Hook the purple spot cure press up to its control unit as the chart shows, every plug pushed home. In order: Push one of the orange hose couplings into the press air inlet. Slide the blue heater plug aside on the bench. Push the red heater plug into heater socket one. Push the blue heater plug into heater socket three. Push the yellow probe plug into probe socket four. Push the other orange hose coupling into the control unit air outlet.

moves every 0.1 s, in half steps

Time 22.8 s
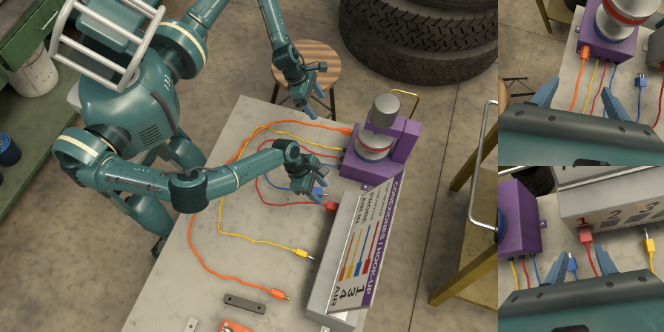C559 R541790399551584482468500405050e458718365 L544780467549585481465499406080e492696538

R452528569502492501500
R461542555500496500500
R472542539
R482530524
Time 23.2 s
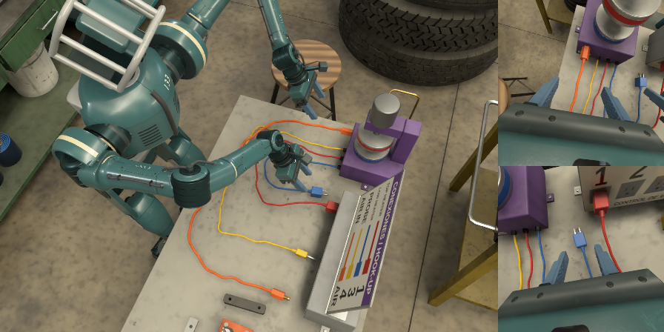C559 R533798411552584485472500404050e459719368 L544780467549585481465499406080e492696538

R489516512
R498506503
hold
hold
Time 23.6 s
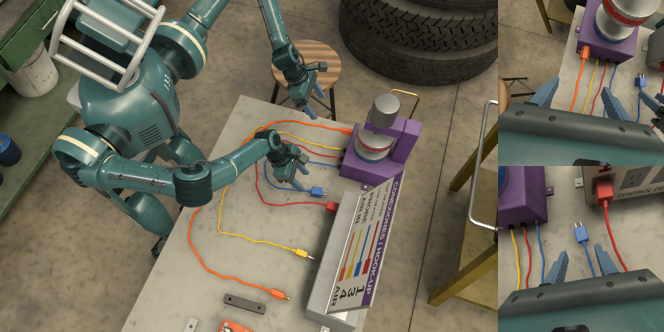C559 R531800412552584485472500404050e460720369 L544780467549585481465499406080e492696538

hold
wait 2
R514502493500496500494
R530508484500490500500
R537516481500488500500
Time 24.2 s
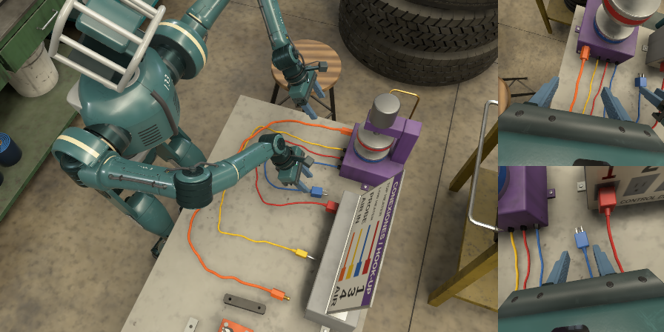C559 R536801410552584487477500403044e460722369 L544780467549585481465499406080e492696538

R538522482498488499500
R532530488
R521538494500498500500
R514536497
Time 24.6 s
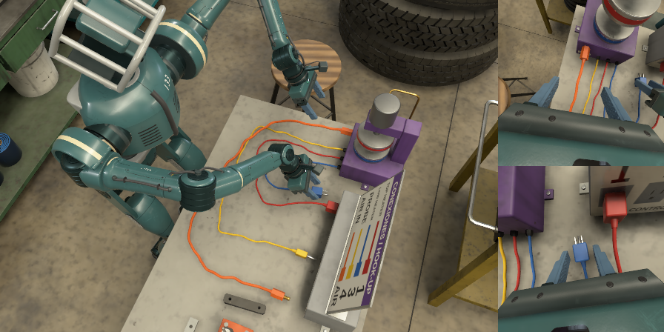C559 R542808408553584489481499402044e461728370 L544780467549585481465499406080e492696538

R509528497500500500460
R506516499500500500460
R503506499500500500460
hold
